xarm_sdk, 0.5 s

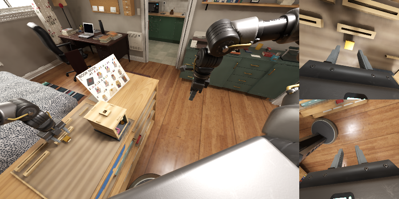R 421 -359 321, 0 0 -100, 76 -65 0, 37. L 545 411 80, -1 0 -100, 75 -66 -1, 54. Base. Head -18 48. Camera 126 -24 716, 63 -21 -74, -31 -95 0
right.set_servo_cartesian([420.9, -359.2, 320.9, 179.9, -0.2, 49.6])
right.set_gripper_position(282)
left.set_servo_cartesian([544.7, 411.1, 79.9, -179.7, 0.1, 48.7])
left.set_gripper_position(418)
base.move(0.0, 0.0, 0.0)
head.move(-18.3, 48.0)

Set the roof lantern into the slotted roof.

right.set_servo_cartesian([420.5, -359.8, 320.8, 179.9, -0.2, 49.6])
left.set_servo_cartesian([545.5, 412.3, 73.4, -179.9, -0.1, 48.5])
